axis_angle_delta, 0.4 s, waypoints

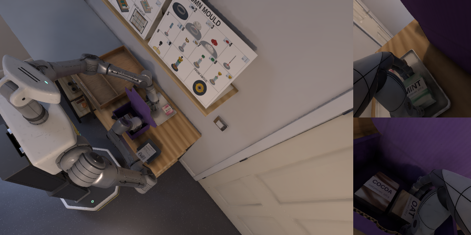R 448 -43 27, 0 0 -100, 100 0 0, 69, tips 12 8 134, 26 93 135, 7 93 135, -11 44 66. L 635 22 28, 0 0 -100, 5 100 0, 65, tips 12 -10 134, 26 -92 136, 7 -92 135, -11 -44 68. Base. Camera 127 -466 1400, 39 20 -90, 75 -64 19

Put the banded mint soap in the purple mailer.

right position: 0.0 -0.1 1.5; gripper: 6.9; thumb: 0.0 -0.1 0.0; index: 0.0 0.0 0.0; middle: 0.0 0.0 0.0; ring: 0.0 -0.1 0.4
left position: 0.1 0.0 1.5; gripper: 5.1; thumb: 0.1 -1.8 -0.2; index: 0.0 0.9 -0.1; middle: 0.0 1.0 -0.2; ring: 0.0 -0.1 -0.5
base: 0.1 0.0 0.0
